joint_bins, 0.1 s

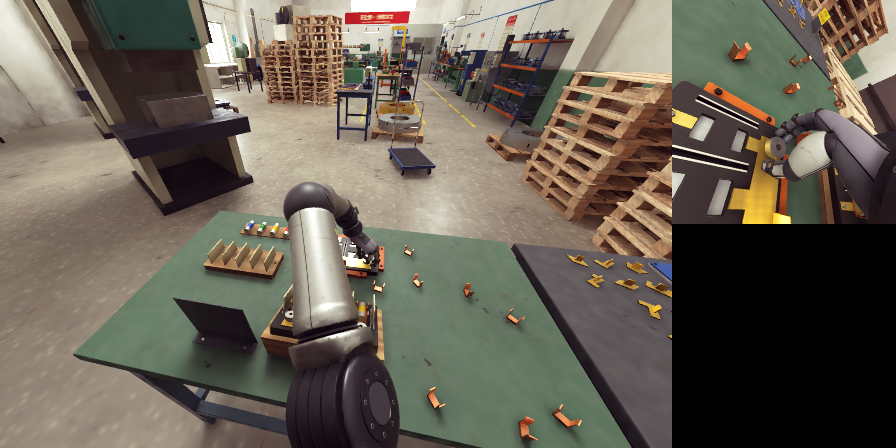R joints 137 56 -69 70 -6 -68 126, 55 -623 893, 0 0 -100, -91 41 0, 35, tips 13 16 105, 20 63 105, 5 63 105, -9 34 52. Torso joints 771. Base. Head -80 38. Camera 65 -88 1456, 14 -78 -62, -98 -17 0

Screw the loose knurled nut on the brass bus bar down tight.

133 119 125 150 110 162 111 112 128 128 128 128 128 128 128 128 128 128 128 128 128 128 128 128 128 128
